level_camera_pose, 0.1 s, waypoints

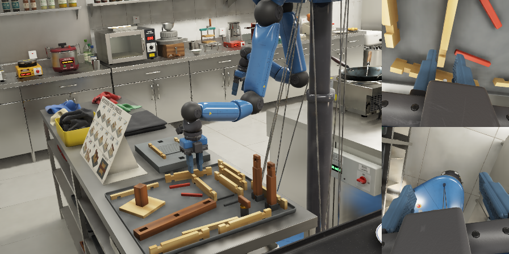R 231 558 2311, -21 97 15, 60 0 80, 94. L -30 643 1471, 0 100 0, -91 0 -41, 27. Base. Camera 719, -2 31 95, 100 7 0
R558640828479597515560500580094 L493661618500600500409500459027 B500500500

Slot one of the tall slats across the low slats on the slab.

L495661614500600500410500457027 B500499500
